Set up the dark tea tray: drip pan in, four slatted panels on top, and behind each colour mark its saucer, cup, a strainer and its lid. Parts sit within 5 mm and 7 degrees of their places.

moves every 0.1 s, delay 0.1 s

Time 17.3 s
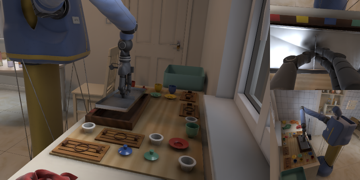C517 R488587524501600501525499597000t500490676i515509677m485509678e451455434

hold
R499506501501499500500
R499515501502499499500
R499520500503499499500
R499520500503499498500
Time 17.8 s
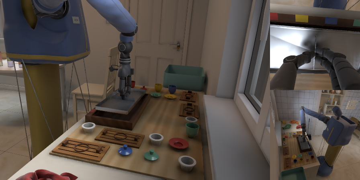C517 R488590524501600502524498597000t500490676i515509677m485509678e451458433

R499519501
R499515501e495517495
R499510502e494519495
R499507502e493518495
R499503501e494511496
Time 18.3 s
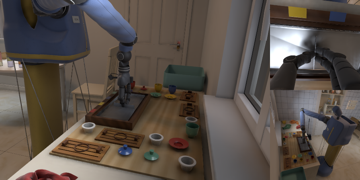C517 R488601524503600505523495597000t500490676i515509677m485509678e449469431

Re495503497
hold
hold
R500498501t500517492i500487494m500485493
Rt500506498i500496498m500495498
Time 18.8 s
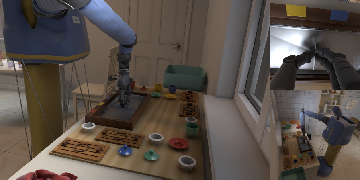C517 R488602524503600505523495597000t500490676i515509677m485509678e448470431

R499498501t500499500i500501500m500501500
Rt500498500i500502500m500502500
Rt500497500i500503500m500503500
Rt500496500i500504500m500504500
Rt500493500i500506500m500507500
hold
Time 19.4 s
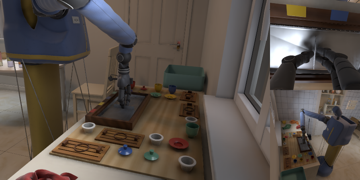C517 R488602524503600505523495597009t500484676i515515678m485515679e448470431

hold
hold
hold
hold
R499489496500496500500t500492500i500509500m500508499
R499481490500491500500t500484500i500517500m500517499
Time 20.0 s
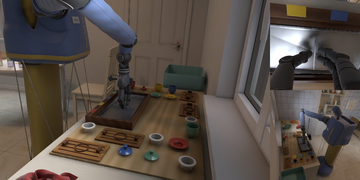C517 R488602524503600505523495597016t500480676i515518678m485519679e448470431

R500480481500486500500t500477500i500524500m500523500
R500485475499483500500t500474500i500526500m500526500e474489487
R500489471499482500500t500473500i500527500m500527500
R500492470499482501500t500473500i500527500m500527500
R501494469499482500500t500477500i500527500m500527500
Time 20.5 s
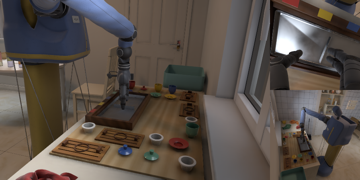C517 R488593509501600505491495599097t500439677i515559679m485558679e433464423

R501494470499482500500t500474500i500522500m500525500
R500495470499482500500t500477500i500523499m500524499
R500496470499482500500t500486500m500515499e476498492
R500496470498482500500t500494499e479497493
R500496469498482499500t500498499i500502500e477500493
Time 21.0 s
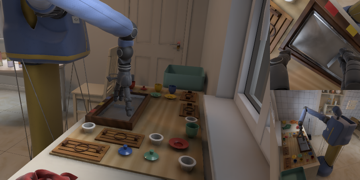C517 R489592492500600504458497591152t500410677i515590678m485590678e420463419

R500496470499482499500e478500494
R499497470499482500500
R500496470499482500500
R501497469499482499500
R500497469498482499500
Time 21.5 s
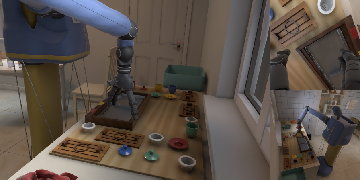C517 R489590475500600503430498571152t500408676i515591678m485591678e408464415

R500497470498482499500
R500497470499481499500
R500498470499482499500e483501497
R500498469499482499500e483499497
R500499470499482499500
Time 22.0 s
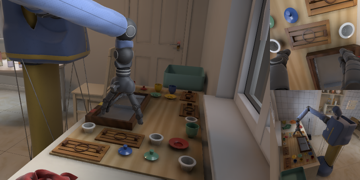C517 R490590457500600501410500543152t500408676i515590678m485591678e399464414

R500502471499484499500
R499504474499488500500
R500503485499494500500
R500500496
hold
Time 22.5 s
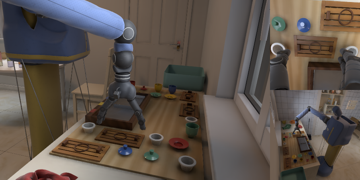C517 R490592447501600501403500526152t500408676i515590678m485591678e395466413

hold
hold
hold
R499506501
R498514501499499500500
R499519501e502513499
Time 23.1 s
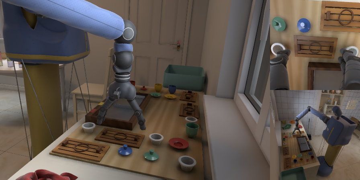C517 R490594447501600500404501526152t500408676i515590678m485591678e396467413

R499519501e501517499
R498516501e500511499
R499510501
R500505501
hold
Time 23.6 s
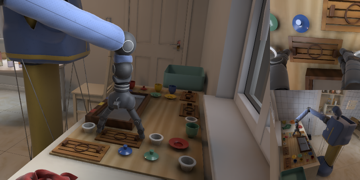C517 R490603446500600499403501526152t500408676i515590678m485591678e397471413

hold
hold
Rt500506500i500494500m500495500
hold
Rt500505500i500495500m500495500
Rt500500501i500501500m500495500
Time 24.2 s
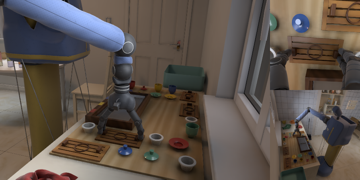C517 R490603446501600499403501526150t500413676i515586678m485586678e397471413

Ri500499501m500499501
Rt500505502i500495501m500498501
Rt500511503i500491502m500495502
Rt500512503i500491502m500492502
R499494502
R499485502m500492502
R498475504i500491502
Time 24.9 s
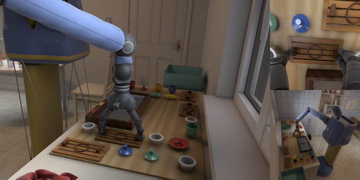C517 R490602446501600499403501526147t500414677i515584678m485584678e397471413

R497466510500500501500
R494466521
R490475536500500502500
R487486547501499502500e512493502
R487492551501499502500
